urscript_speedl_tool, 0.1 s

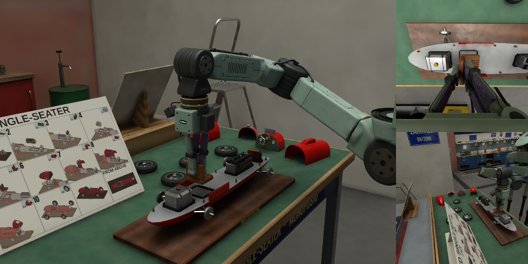R -12 363 920, -1 100 0, 60 0 80, 9. Base. Camera 508, 0 29 96, 100 1 0

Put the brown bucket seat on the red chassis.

speedl(in_tool([0.004, -0.004, 0.062, 0.00, 0.00, 0.00]), a=5)
rq_move(254)
set_base([0.000, 0.000, 0.00])
